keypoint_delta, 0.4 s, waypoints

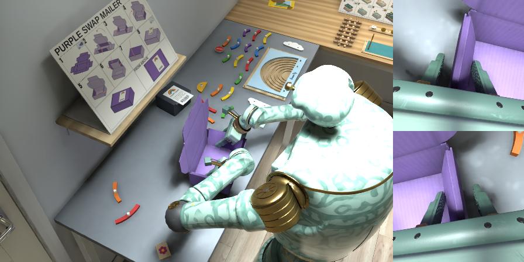R 89 1224 1058, -55 82 17, 30 1 95, 50. L 24 1223 849, -56 81 18, 31 0 95, 50. Base. Camera 1272, -1 74 67, 100 1 0

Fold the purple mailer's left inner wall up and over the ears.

R499519501506494552476493456 L497520499478493457508493552 B500500500
